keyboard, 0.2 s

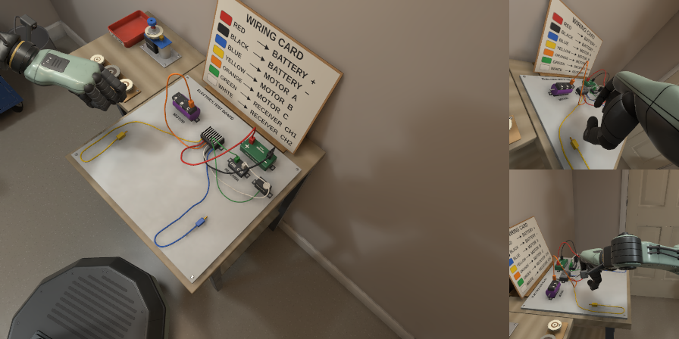R -289 598 445, 32 94 -6, 93 -33 -15, 12, tips 22 34 129, 23 79 131, 8 52 89, -14 48 80. Base. Camera 717, 8 90 43, 100 -9 0

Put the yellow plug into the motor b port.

> a13 f18 s21 i10 e7 j2
